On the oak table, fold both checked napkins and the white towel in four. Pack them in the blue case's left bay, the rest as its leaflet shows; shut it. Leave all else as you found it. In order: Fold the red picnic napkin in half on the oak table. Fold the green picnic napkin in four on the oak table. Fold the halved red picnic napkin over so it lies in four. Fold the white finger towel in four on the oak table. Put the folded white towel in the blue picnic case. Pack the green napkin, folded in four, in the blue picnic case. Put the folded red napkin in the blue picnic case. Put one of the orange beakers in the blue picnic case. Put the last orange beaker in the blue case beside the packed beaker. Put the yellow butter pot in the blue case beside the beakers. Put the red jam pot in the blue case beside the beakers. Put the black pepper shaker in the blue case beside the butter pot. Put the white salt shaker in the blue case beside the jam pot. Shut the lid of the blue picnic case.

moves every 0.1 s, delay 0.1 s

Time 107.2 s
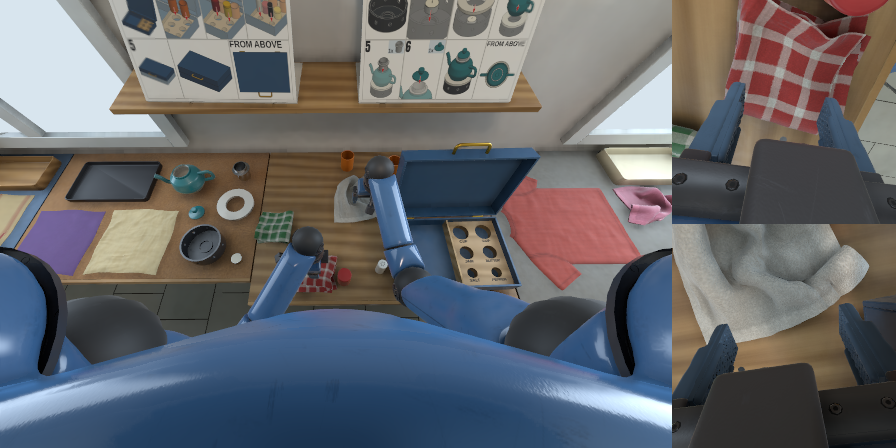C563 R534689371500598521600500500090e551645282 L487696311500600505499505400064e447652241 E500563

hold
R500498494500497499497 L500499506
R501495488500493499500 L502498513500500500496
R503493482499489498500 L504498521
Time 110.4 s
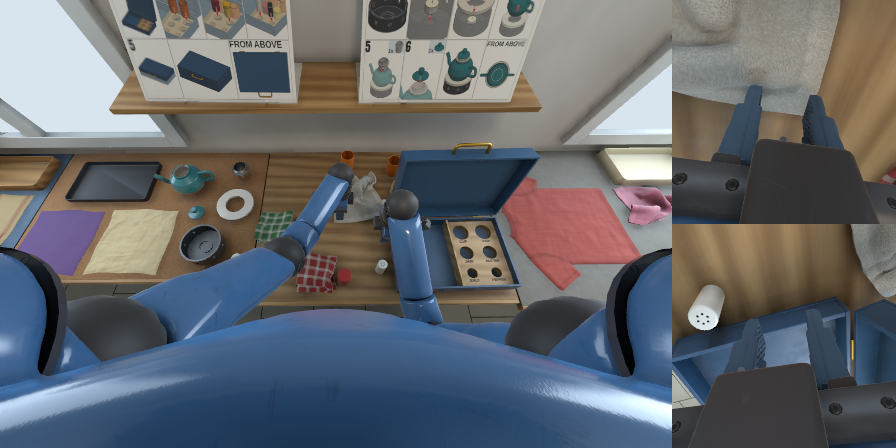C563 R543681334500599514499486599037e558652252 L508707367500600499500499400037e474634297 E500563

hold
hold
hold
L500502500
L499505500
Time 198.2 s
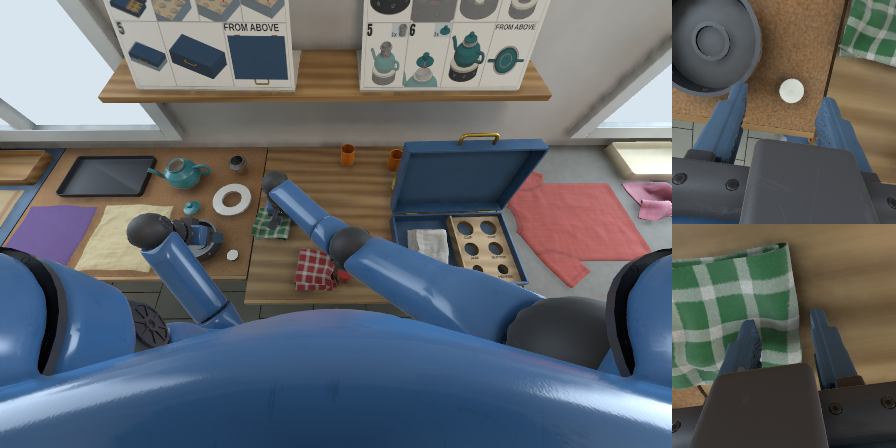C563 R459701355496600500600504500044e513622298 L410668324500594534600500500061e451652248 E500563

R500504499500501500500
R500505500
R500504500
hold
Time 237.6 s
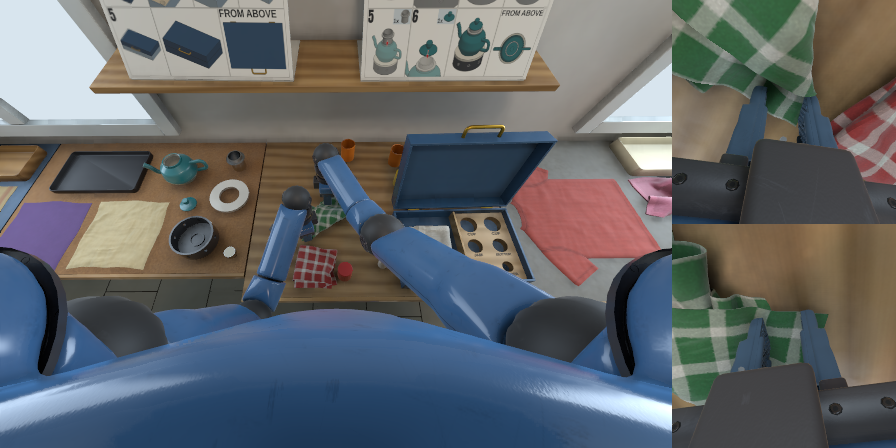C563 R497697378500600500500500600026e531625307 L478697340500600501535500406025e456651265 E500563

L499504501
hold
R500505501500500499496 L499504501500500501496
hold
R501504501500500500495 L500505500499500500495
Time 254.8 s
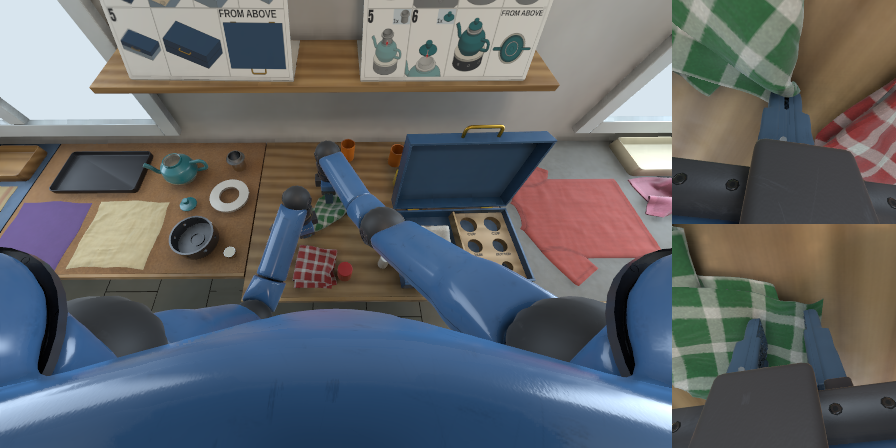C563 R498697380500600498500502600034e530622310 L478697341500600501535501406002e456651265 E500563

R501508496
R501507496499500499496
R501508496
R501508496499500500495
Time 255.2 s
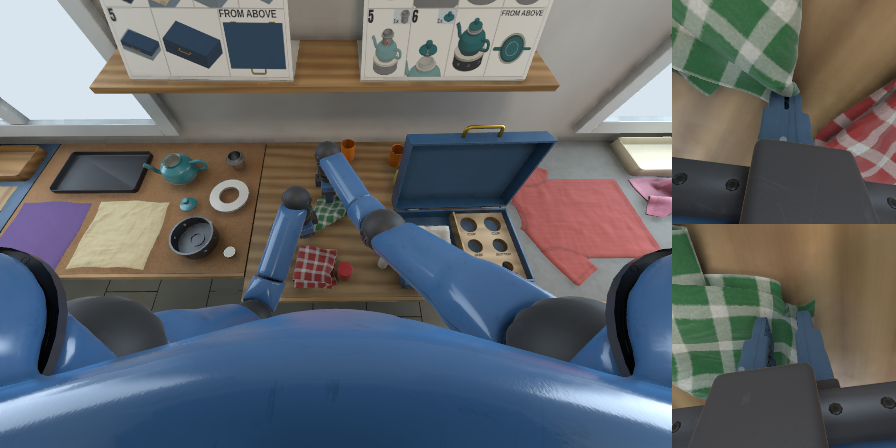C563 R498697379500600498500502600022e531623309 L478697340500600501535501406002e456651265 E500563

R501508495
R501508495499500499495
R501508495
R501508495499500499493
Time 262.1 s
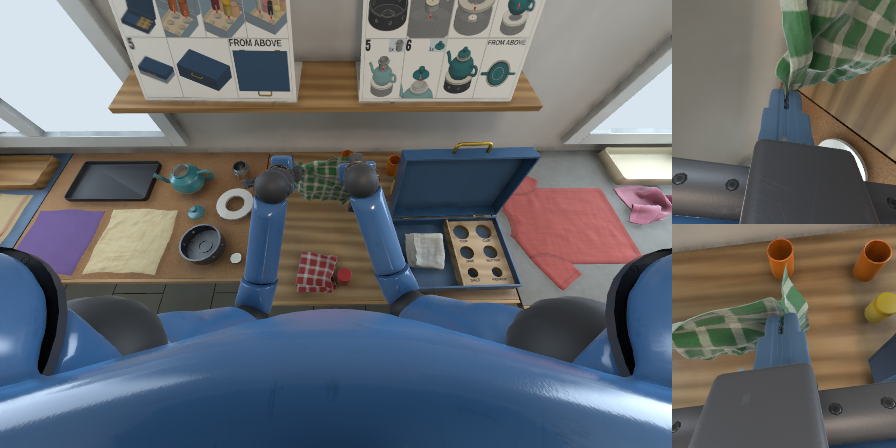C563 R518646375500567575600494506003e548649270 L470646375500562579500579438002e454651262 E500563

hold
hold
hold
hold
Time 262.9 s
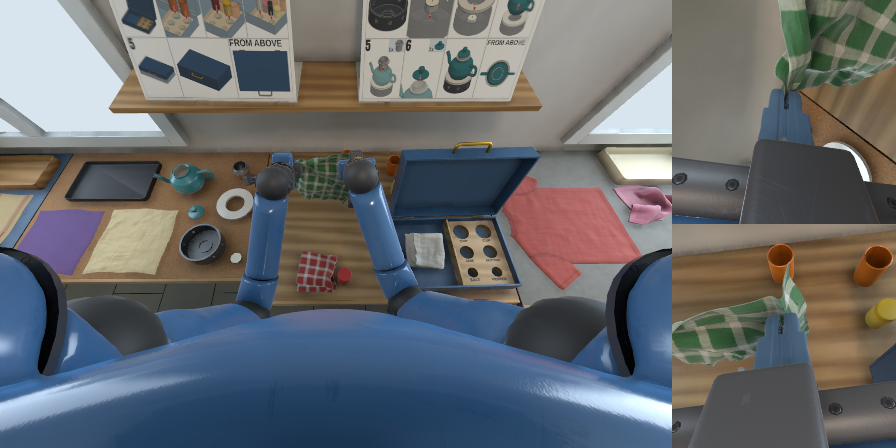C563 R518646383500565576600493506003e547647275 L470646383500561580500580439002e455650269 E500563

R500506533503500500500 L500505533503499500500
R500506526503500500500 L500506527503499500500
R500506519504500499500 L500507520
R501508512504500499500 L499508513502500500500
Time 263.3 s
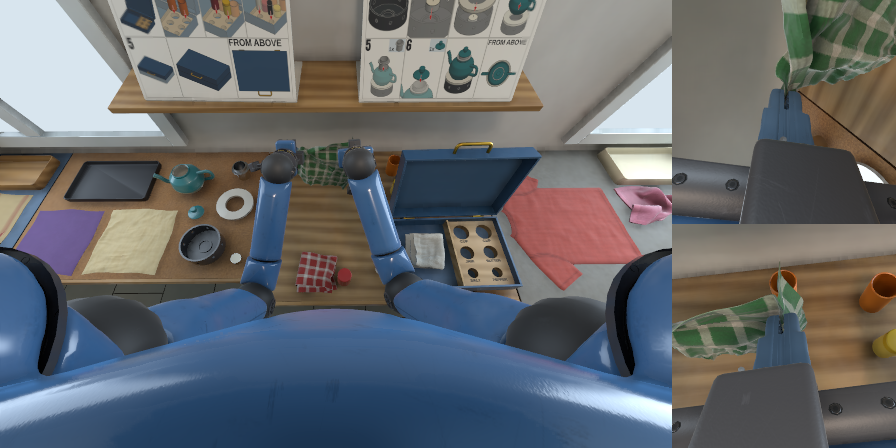C563 R518649393500562578600493506002e545645280 L470649394500558581500581442002e456647275 E500563

R501510505501500500500 L499510506500500500500
R501513499498500500500 L499513499497500500500
R501516492495500499500 L500516491494500500500
R500520484493500499500 L500520483491499500500
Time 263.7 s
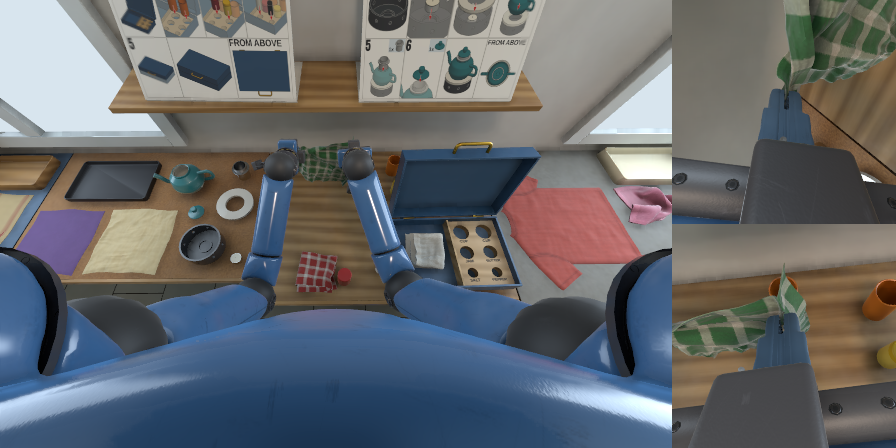C563 R518654395500562578600493506003e546646279 L470653396500560580500580440002e456648276 E500563

R500522479492500500500 L500522478490499500500
R501522477491501500500 L499522477490500500500
R501520478492501500500 L499520478490500500500
R500519479493500499500 L499519480491500500500
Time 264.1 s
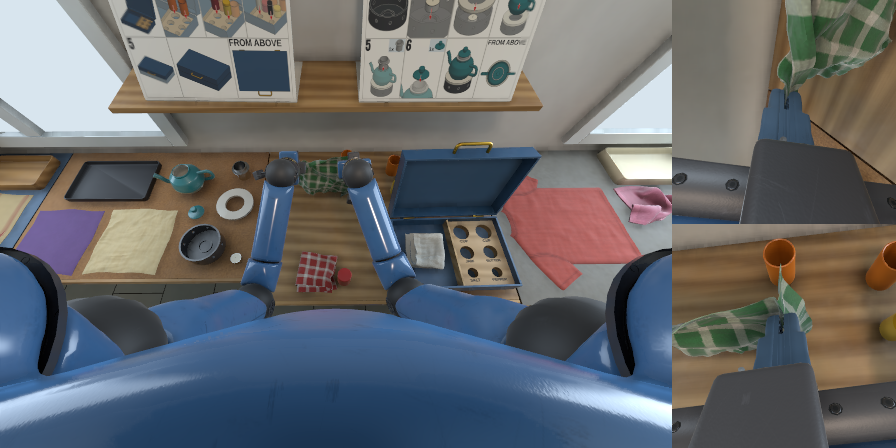C563 R518663386500571571600494506003e547647275 L470663387500570571500571430002e456649272 E500563

R500518479493500499500 L500517481491500500500
R500518479492500500500 L500517480491500500500
R500517478493500500500 L500517479492500500500
R501517477493500500500 L500516479492499500500
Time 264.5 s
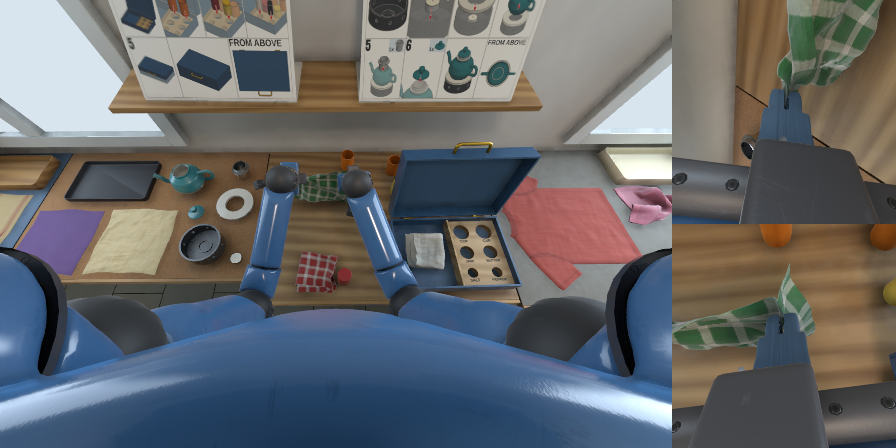C563 R518670377500578563600494506002e549649270 L470670379500579562500562421002e455650268 E500563

R501516477493500500500 L500515478491499500500
R500515478493500499500 L500515479491500500500
R500516478493500499500 L500516480492500500500
R500517478493500500500 L499516480492500500500
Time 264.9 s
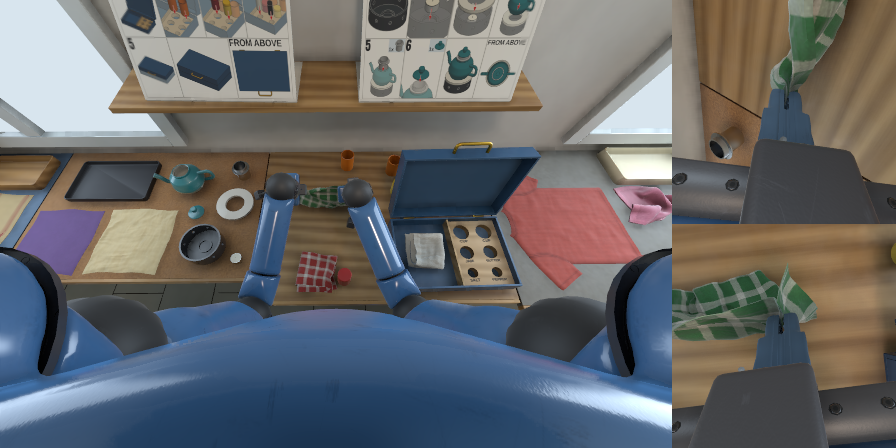C563 R518678367501584554600495507002e550650265 L470678369500587550501550413002e454651265 E500563

R501517478493500500500 L499516479491500500500
R501516479493500500500 L500516479492500500500
R501517479494500500500 L500517480492500500500
R500517480496500500500 L500517480492500500500
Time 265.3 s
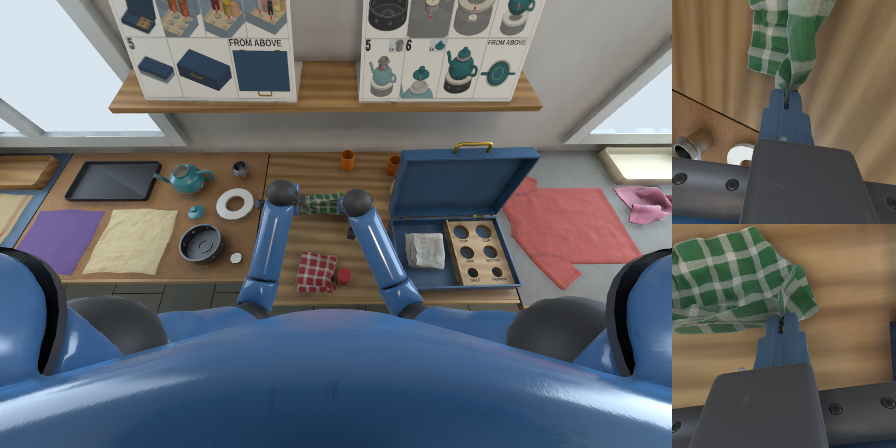C563 R518684358500588547600496508003e552651260 L470684361500591541501541409002e454651261 E500563

R500518480496500499500 L500517480493500500500
R500518480496500499500 L500518479493500501500
R501518479496500500500 L499518479492500500500
R501518480496500500500 L499518481492500500500
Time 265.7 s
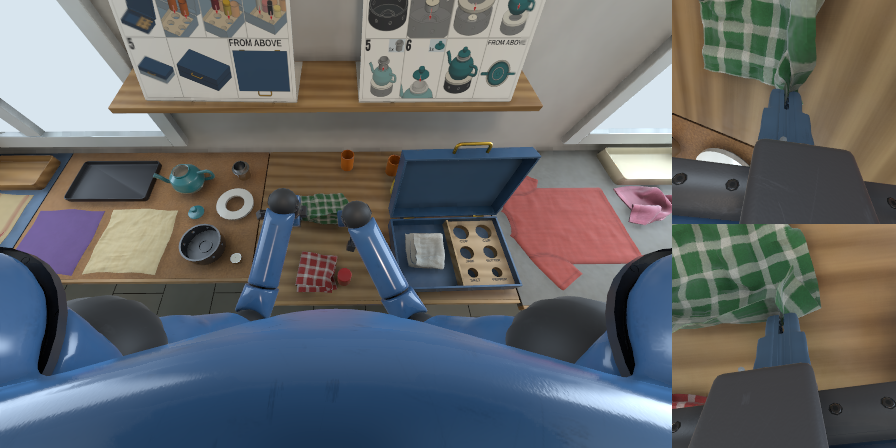C563 R518693348500591541600496508002e555652255 L470693351500596529501529404002e453652257 E500563

R500519481496500500500 L500519482493500500500
R500519482496500500500 L500519482493500500500
R501520482495500500500 L500520482494500500500
R500519483495500500500 L500519484495500500500
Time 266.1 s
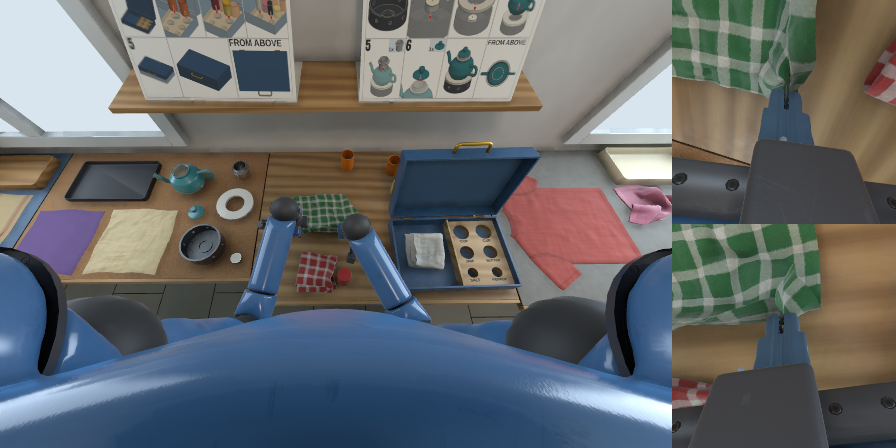C563 R518700341500593536600497508002e557652250 L470701344500598520501520402002e452652254 E500563

R500515487496500499500 L499516488496500500500
R500511491497500499500 L499512491497500500500
R501506495498500500500 L500507495
L500502499
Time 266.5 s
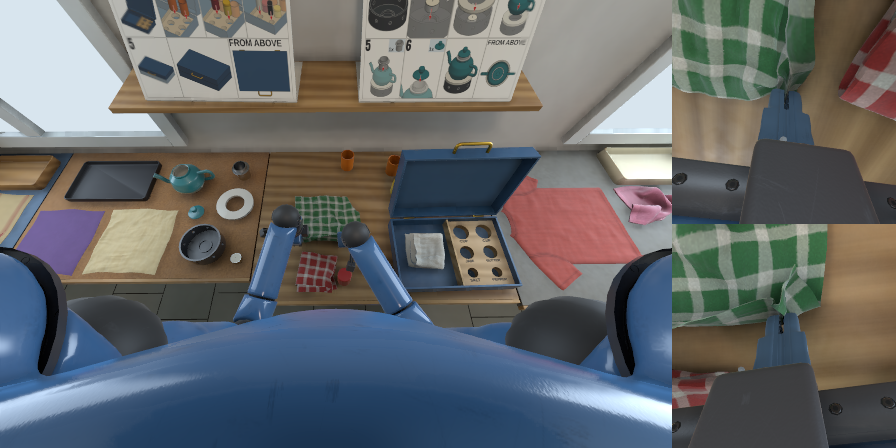C563 R518706336501595531600497508002e558652249 L470707339500599514501514401002e452652252 E500563

R500500500
hold
hold
R496500500 L496499500
R492500500 L491500499
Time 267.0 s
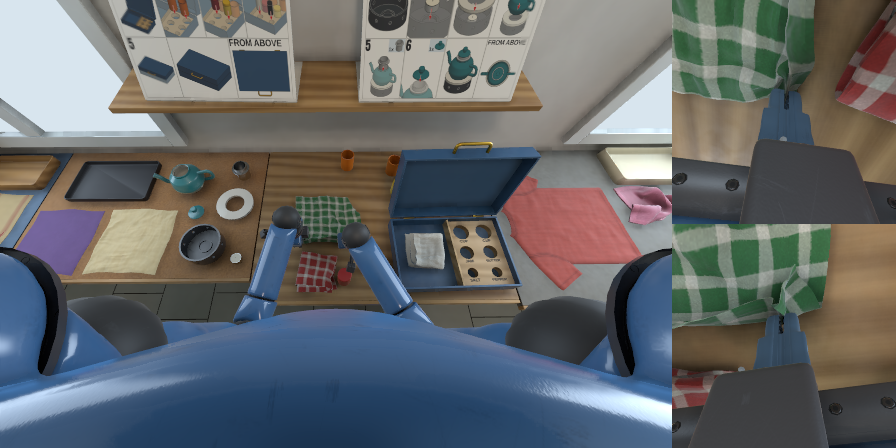C563 R518706336500595531600497508002e558652249 L470707339500599515501515401002e452652252 E500563

R487500499 L486500499
R483500499 L483500499499500501500
R481500499 L481500499
R481500499 L481500499
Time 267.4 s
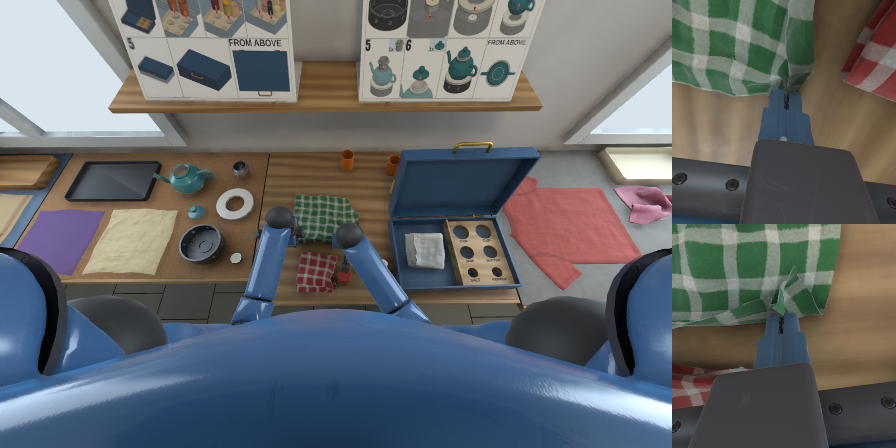C563 R510706336500595531600497508002e556652252 L463707339500599514500514401002e451652251 E500563

R481500498 L481500498
R482500498 L481500498
R482500499 L481500499
R481500499 L481500499
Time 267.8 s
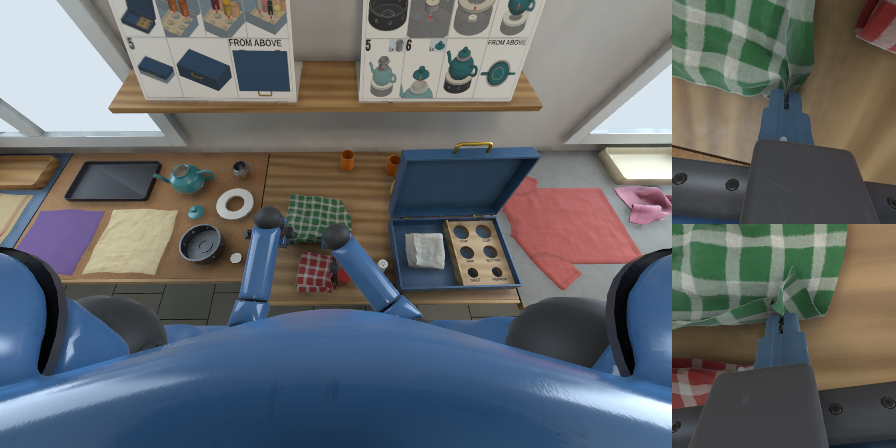C563 R502706335500595531600497508002e552652255 L455707338500599514500514401002e451652250 E500563

R481500498 L481499499
R481500498 L481499499
R482500498 L481500499
R482500499 L481500499
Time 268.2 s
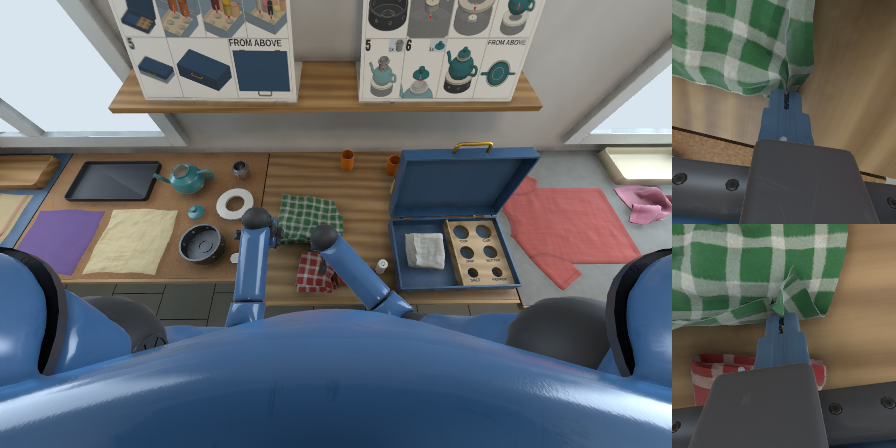C563 R495707335501595531600497508002e548651258 L448707337500599514500514401002e451652250 E500563

R481500498 L481499499
R482500498 L482499499
R486500499 L485500499
R490499500 L489500499
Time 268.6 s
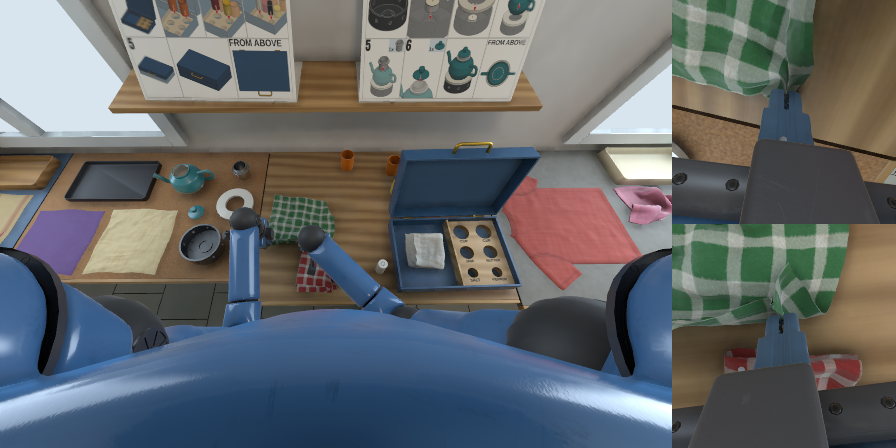C563 R486707334501595531600497508002e544650261 L439707337500599514500514401002e451652250 E500563

R495499499 L494499500
R499500499
hold
hold
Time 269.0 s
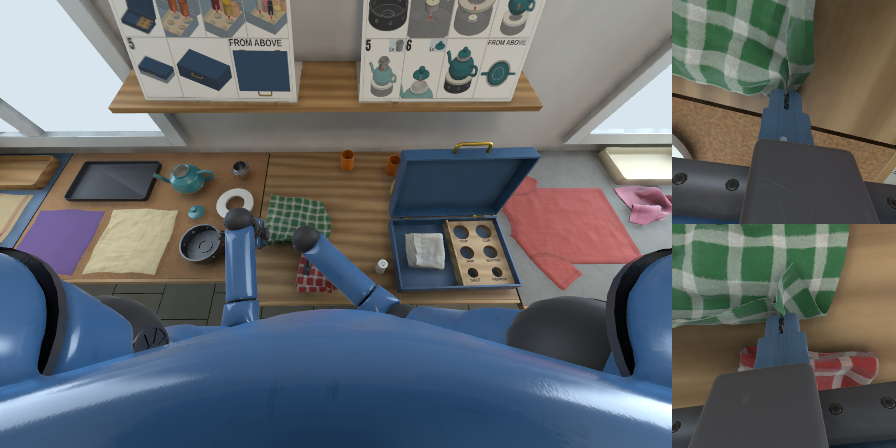C563 R485706334500595531600497508002e543650262 L438707337500599514500514401002e450652250 E500563

hold
R502500500500500500511 L500500500501501500512
R504500500500500500534 L500500500503501500534
R505500500 L500499499505500500500
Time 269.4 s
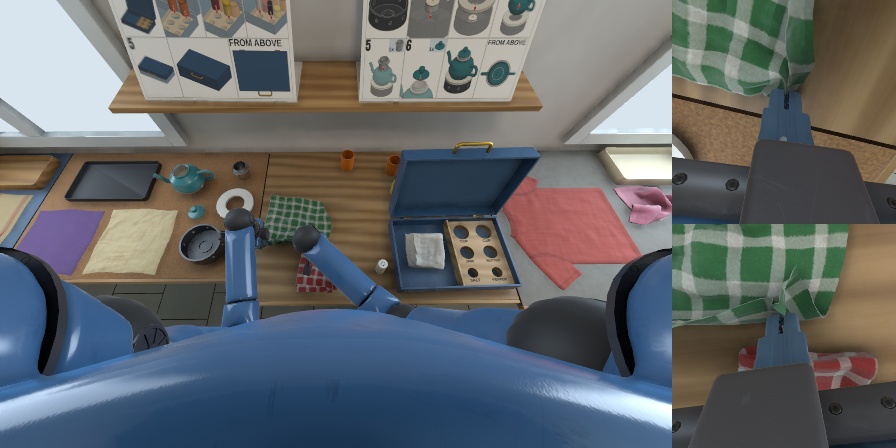C563 R486706334500595531600497508003e544650261 L438707337500599516500516401002e451652249 E500563

R505499499500500500540 L500497498505500500540
R504493496499500500540 L500494496
R503489495498500500534 L500491496501500500516
R502487496497500500500 L500490496
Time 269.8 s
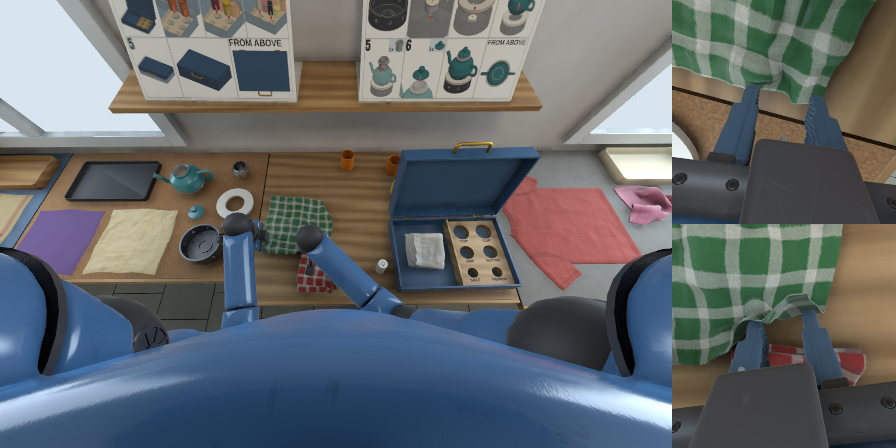C563 R487704333500596529600497508046e545650260 L438705336500598520500520402044e451652245 E500563

R501486497496500500507 L500489498499500500500
R500487500495500500500 L500488500498500500500
R500488503493500500503 L501489503497500500500
R500489506492500500500 L501490505496500500500
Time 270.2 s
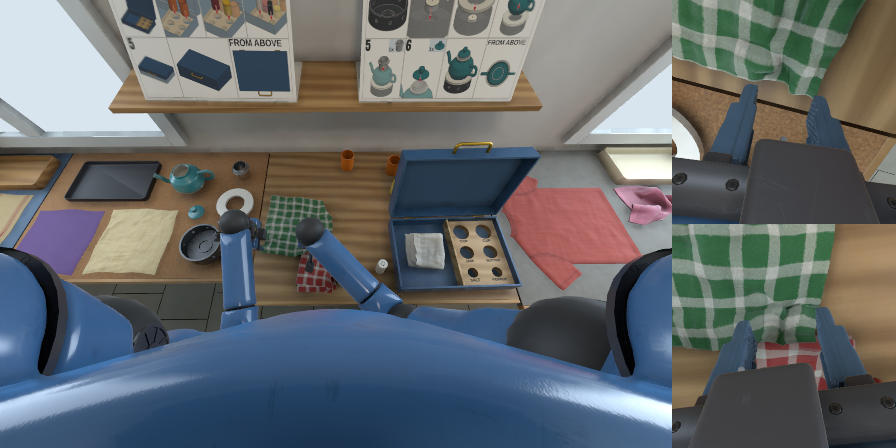C563 R488698333500598522600498509056e543650263 L438700336500598518500518402044e451652247 E500563

R500490508493500500503 L501489507496500500500
R500490510493500500500 L501489509496500500500
R500490511493500500500 L501490510497500500500
R500492510494500500500 L501492509497500500500
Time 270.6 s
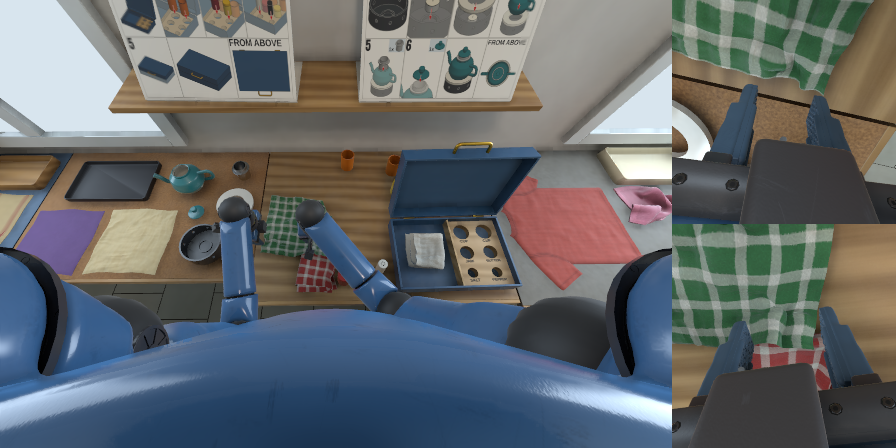C563 R488694337500599511600499509059e539647270 L438695339500599512500512401044e450652254 E500563

R500494508496500500500 L501494507
R500497504498500500500 L500496504499500500500
R500498501
hold
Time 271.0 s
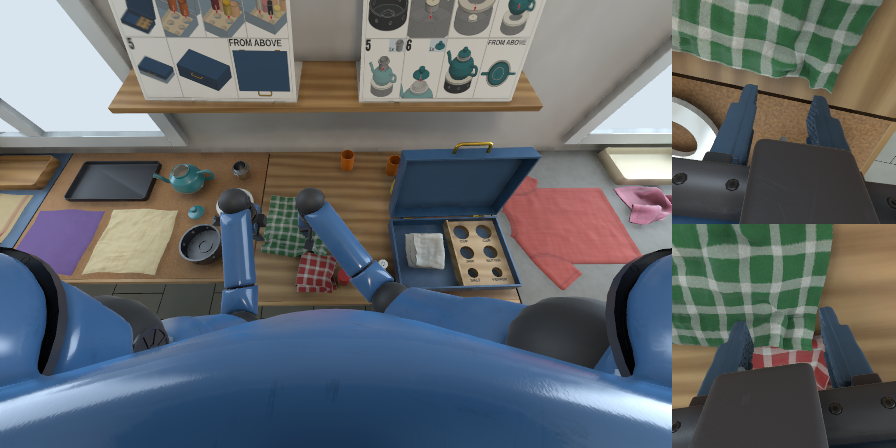C563 R488693339500600507600500509059e538646273 L438694341500599510500510401044e449652258 E500563

hold
hold
hold
hold
R500500499
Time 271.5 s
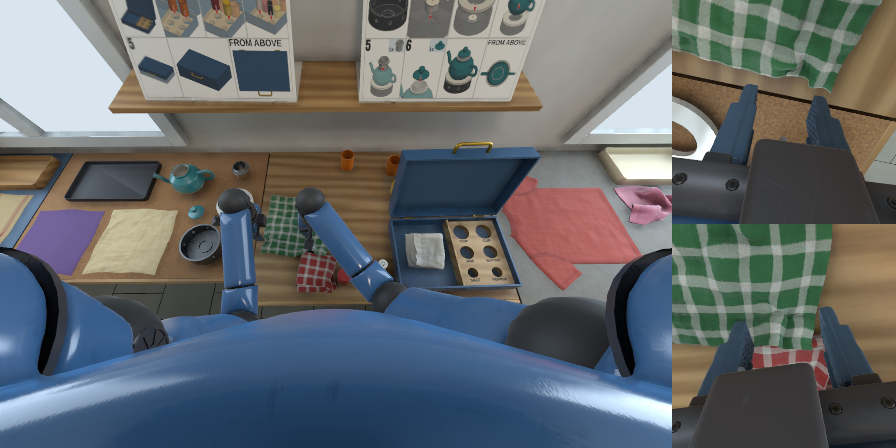C563 R488692339500600507600500509059e538646273 L438694341500599510500510401044e449652258 E500563

hold
hold
hold
R501500500 L501500500
R503500500 L503500500 B500502500
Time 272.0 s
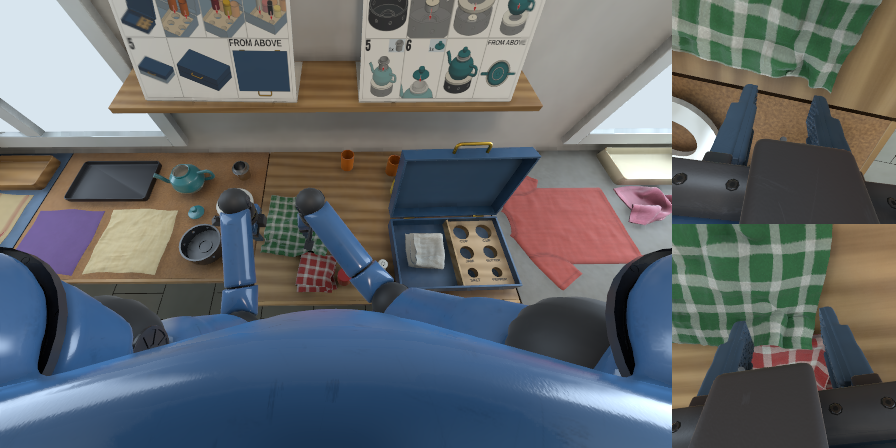C563 R488693339500600507600500509059e538646273 L438694341500599510500510401044e449652258 E500563

R505500500 L505500500 B500504500
R506499500 L506500500 B500506500
R507499500 L507500499 B501508500
R509500499 L509500499 B501509500
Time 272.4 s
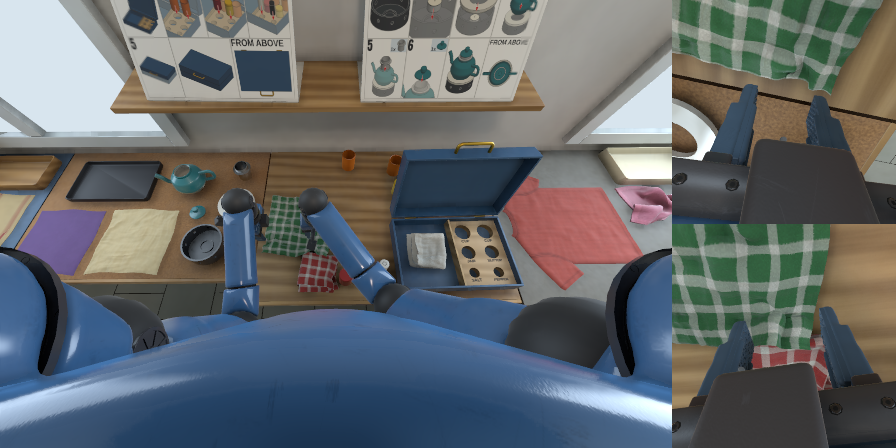C563 R490692339500600507600500509059e539647272 L441694341500599510500510401044e450652257 E500563

R511501499 L511500500 B500511500
R512500500 L512500500 B500512500
R513499499 L513499499 B501514500
R514500499 L515499499 B501514501
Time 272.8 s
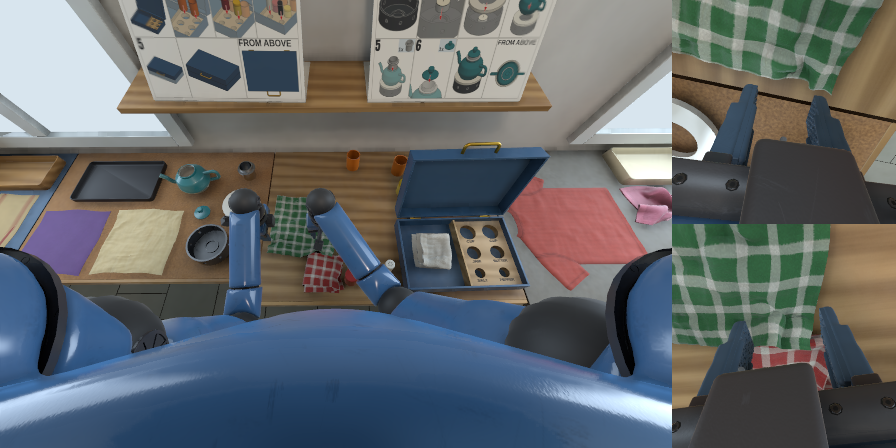C563 R496692339500600507600500509059e542648270 L446694341500599510500510401044e450652257 E500563

R515500499 L515500499 B500515501
R516500499 L516500499 B500516500
R517500499 L516500499 B501516500
R516500499 L516500499 B501516500
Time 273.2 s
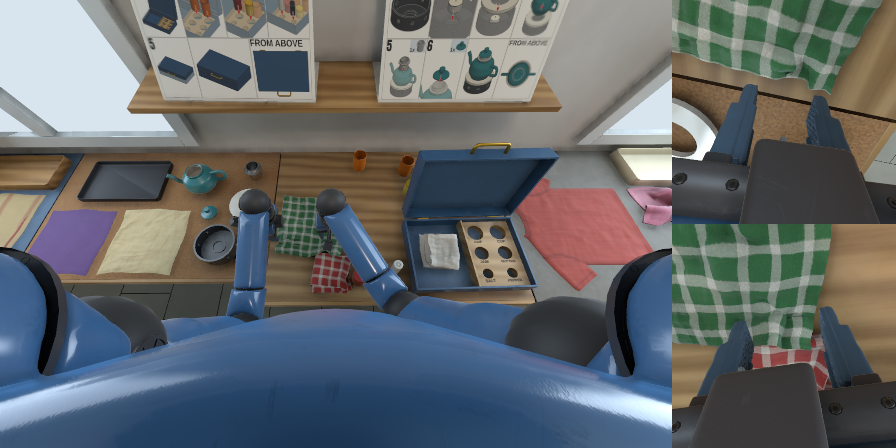C563 R503693338500600507600500509059e546649268 L453694341500599510500510401044e451652257 E500563

R515499500 L516500500 B501515500
R515500499 L515499500 B501515500
R515500499 L514499499 B501514501
R513500499 L513500499 B500513500
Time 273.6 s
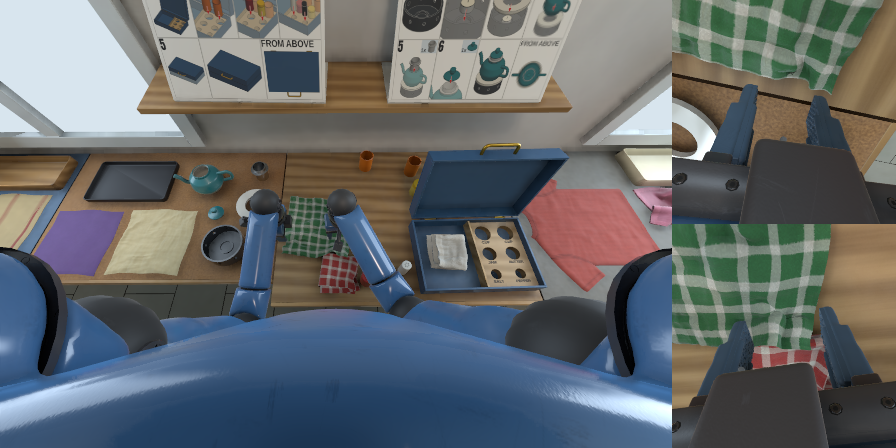C563 R510693338500600507600500509059e548650265 L460694340500599510500510401044e452652257 E500563

R512500499 L512500499 B500512500
R511499499 L511499500 B500510500
R508499500 L509499500 B500509500
R507500500 L507500500 B500507500
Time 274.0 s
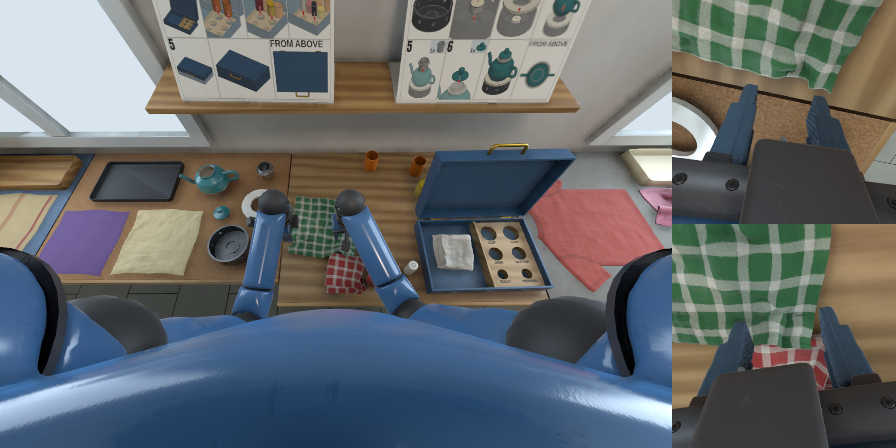C563 R514692338500600507600500509059e551650264 L465694340500599510500510401044e453652257 E500563

R505500500 L505500500 B501505500
R503500500 L503500500 B501503500
hold
hold
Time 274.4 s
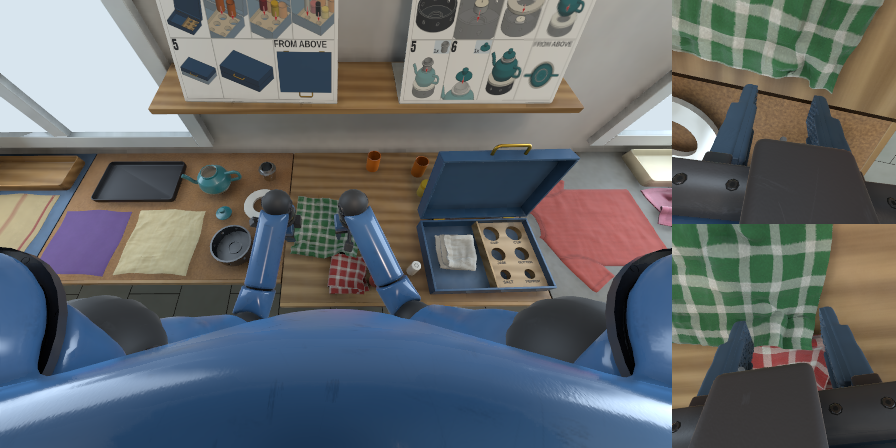C563 R516693338500600507600500509059e551650263 L466694340500599510500510401044e453652257 E500563

hold
R500499504500497500500 L501499504
R498499509500492500496 L501498510499501500497
R497498514499488499500 L502497516
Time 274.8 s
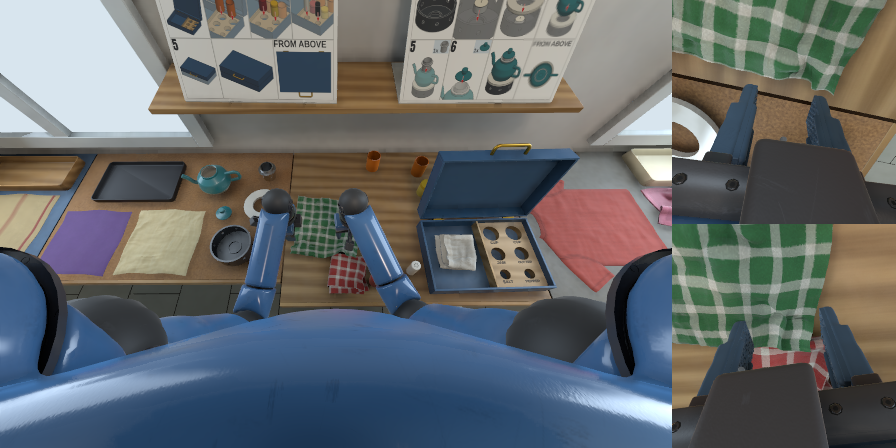C563 R515692340499600507599500515059e550650265 L466694343500600510499510400044e453651260 E500563

R497498518499485499493 L502497520499502500500
R497498519499484499500 L502497521499502500500
R497499519500484499497 L503497520498502500497
R497498518500484499500 L503497519
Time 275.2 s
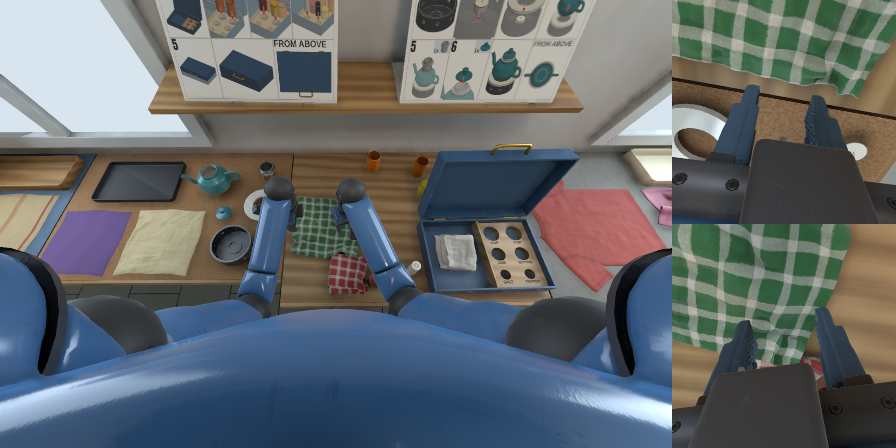C563 R514692347500600505593498537049e547648273 L467692351500600507496507400038e455649269 E500563

R498498518500484499497 L502497519499501500500
R498499518499484499500 L502497519499502500500
R498499517499484499496 L502498519499502500497
R498499517500484499500 L502499519499502500500
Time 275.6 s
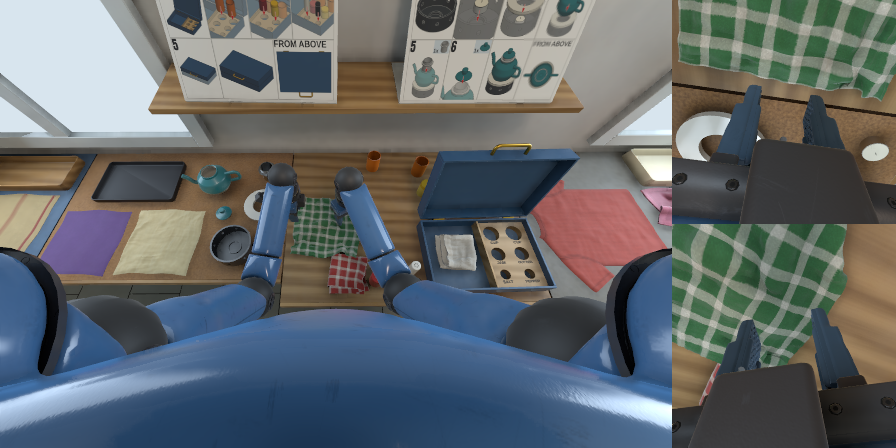C563 R513691355500600504581498559042e544645280 L468691360500600506494506400035e456647279 E500563

R498499517500484499500 L502498519499502500500
R498499516500484499500 L502498518499501500500
R498499516499483500496 L502499517499501500500
R498500516499483500500 L502500517499501500500
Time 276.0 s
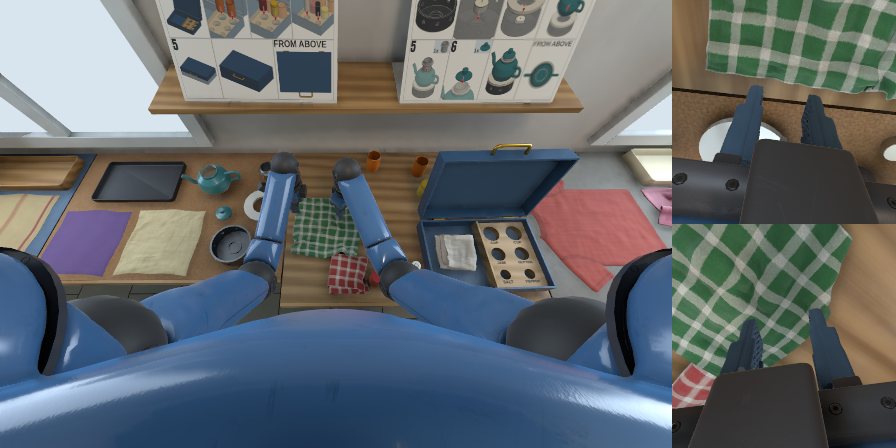C563 R512691364500600503561498579038e542641287 L469691369500600503491503400035e457643287 E500563

R499500516500484500500 L501500517499500500497
R499500516500484499500 L501500517499500500500
R498500515499484499496 L502500517
R498500515499484500500 L502500516
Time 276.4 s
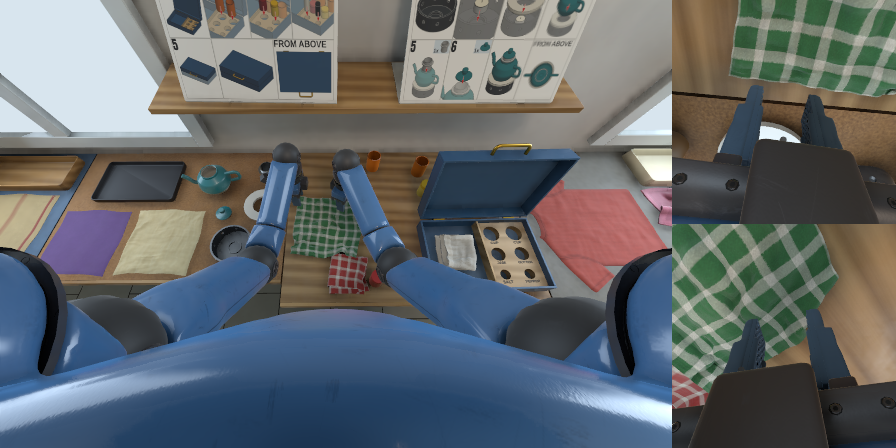C563 R511692370500600502539499592034e540637294 L470692376500600502491502400032e458638295 E500563

R499501514499484500500 L501501515499500500500
R499501514499484500500 L501501515
R499501514500485500500 L501501514499500500500
R500501511500487500500 L501501511
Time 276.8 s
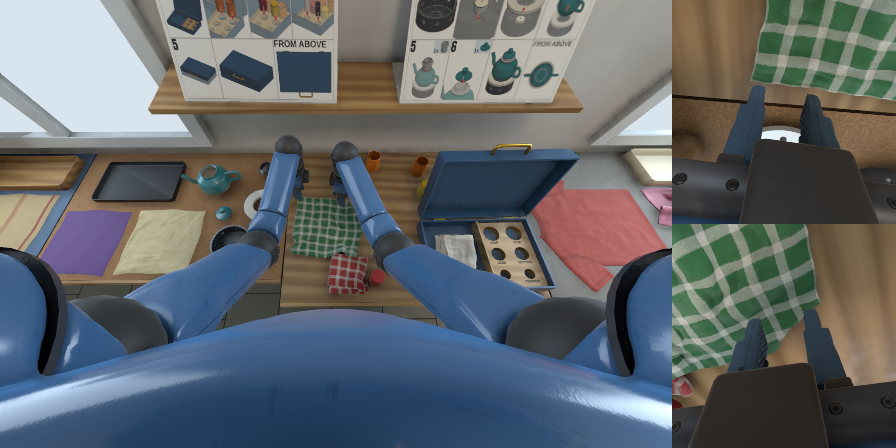C563 R511692376500600500519500598034e539632301 L470692382500600500491500400032e459633303 E500563

R500501507500491500497 L500500508
R500499504500495500497 L500500504
R500499501500499500497
hold
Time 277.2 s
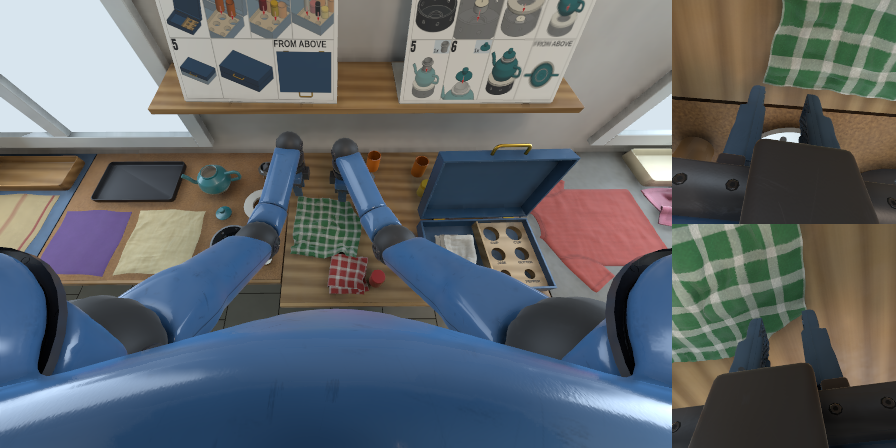C563 R511692378500600500511500599031e538630303 L470692384500600500491500400032e459631305 E500563

R500500499500500500500
hold
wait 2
R500502500 L500502500
R500508500e500509500 L500508500e500508501
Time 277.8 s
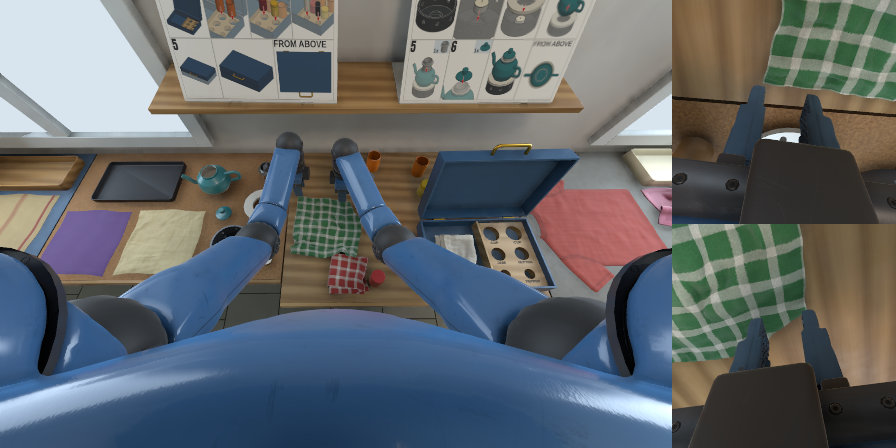C563 R511693378500600500510500599031e538630303 L470693384500600500491500400032e459631305 E500563

R500516500e500518500 L500516500e500517500
R500522500e500522500 L500522499e500522500
R500523500e500521500 L500523500e500521500
R500520500e500520500 L500520500e500520500
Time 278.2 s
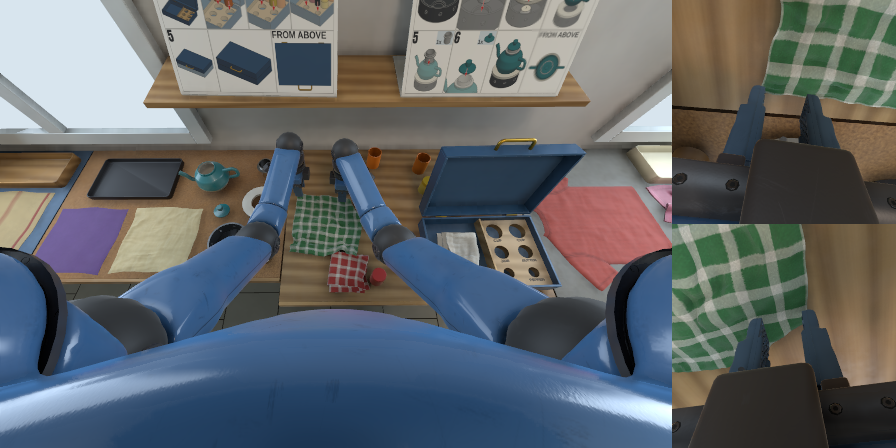C563 R511693378500600500510500599031e538631303 L470693384500600500491500400032e459632305 E500563

R500512500e500517500 L500512500e500516500
hold
hold
hold
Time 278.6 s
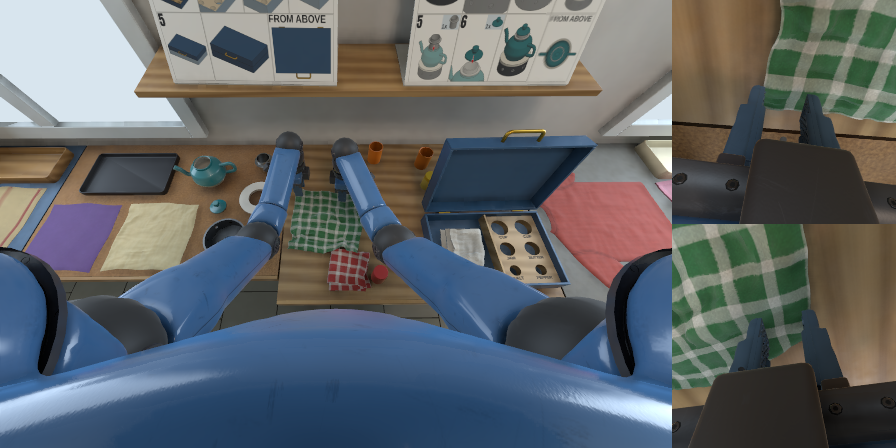C563 R511692378500600500510500599031e538630303 L470692384500600500491500400032e459631305 E500563

hold
hold
R500502499 L500502499
R500505499 L500504498500501500500
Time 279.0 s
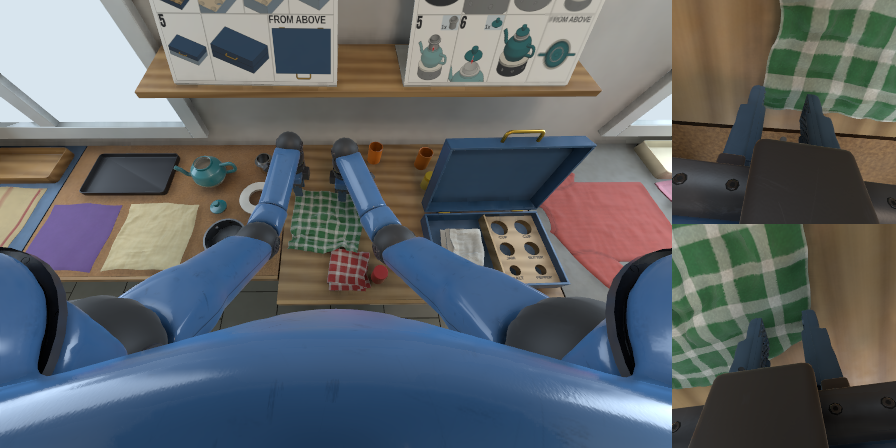C563 R511693378500600500510500599031e538630303 L470693384500600500491500400032e459631305 E500563

R499507499 L500507498
R499509499500499500500 L500509498500501500500
R499510499 L500510497500502500500
R499509499 L500509497
